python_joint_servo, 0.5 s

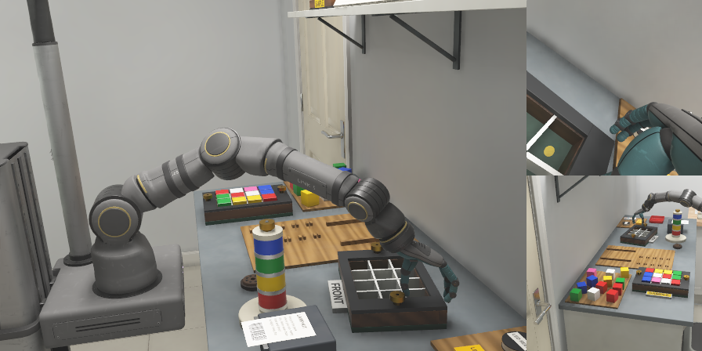R joints 0 60 -50 63 66 43 -38, 629 -256 978, 0 0 -100, 94 -35 -1, 60, tips 17 4 105, 18 77 106, 4 77 106. Torso joints 595. Base. Camera 222 -1112 1493, 13 95 -28, 99 -16 -7
arm.servo_j([0.008, 1.051, -0.878, 1.103, 1.158, 0.744, -0.660])
arm.gripper.move(0.060)
arm.move_thumb(0.017, 0.004, 0.105)
arm.move_index(0.018, 0.077, 0.106)
arm.move_middle(0.004, 0.077, 0.106)
torso.move(0.595)
base.move(0.000, 0.000, 0.000)

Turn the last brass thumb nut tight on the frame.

arm.servo_j([0.035, 1.028, -0.885, 1.161, 1.216, 0.750, -0.765])
arm.gripper.move(0.063)
arm.move_thumb(0.012, 0.002, 0.104)
arm.move_index(0.018, 0.076, 0.106)
arm.move_middle(0.004, 0.076, 0.106)
